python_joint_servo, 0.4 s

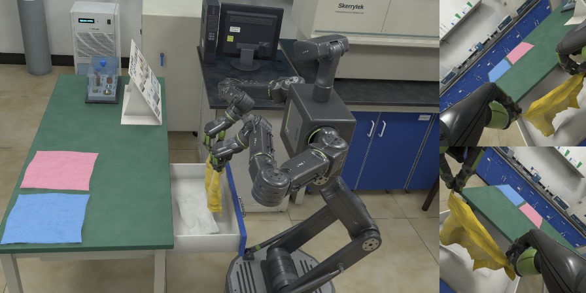R joints 65 41 -67 142 42 -101 76, 373 -95 935, 4 2 -100, 98 18 5, 0, tips 17 46 122, 23 56 126, 5 49 122, -10 43 56, -22 42 51. L joints 95 43 -86 141 57 -91 89, 375 94 985, 6 -1 -100, -99 15 -7, 0, tips 14 -41 124, 26 -46 124, 7 -47 126, -10 -43 56, -22 -42 51. Torso joints 380. Base. Camera 615 1368 1918, -15 -82 -55, -99 12 9
right.servo_j([1.131, 0.709, -1.178, 2.473, 0.728, -1.759, 1.318])
right.gripper.move(0.000)
right.move_thumb(0.017, 0.046, 0.122)
right.move_index(0.023, 0.056, 0.126)
right.move_middle(0.005, 0.049, 0.122)
right.move_ring(-0.010, 0.043, 0.056)
right.move_little(-0.022, 0.042, 0.051)
left.servo_j([1.655, 0.747, -1.493, 2.467, 1.001, -1.594, 1.550])
left.gripper.move(0.000)
left.move_thumb(0.014, -0.041, 0.124)
left.move_index(0.026, -0.046, 0.124)
left.move_middle(0.007, -0.047, 0.126)
left.move_ring(-0.010, -0.043, 0.056)
left.move_little(-0.022, -0.042, 0.051)
torso.move(0.380)
base.move(0.000, 0.000, 0.000)

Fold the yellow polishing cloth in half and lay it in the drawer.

right.servo_j([1.076, 0.732, -1.245, 2.442, 0.632, -1.684, 1.309])
right.move_thumb(0.018, 0.064, 0.112)
right.move_index(0.020, 0.040, 0.119)
right.move_middle(0.005, 0.043, 0.118)
right.move_ring(-0.010, 0.042, 0.056)
right.move_little(-0.021, 0.042, 0.051)
left.servo_j([1.580, 0.748, -1.554, 2.458, 0.885, -1.565, 1.555])
left.move_thumb(0.019, -0.070, 0.110)
left.move_index(0.018, -0.033, 0.118)
left.move_middle(0.004, -0.033, 0.117)
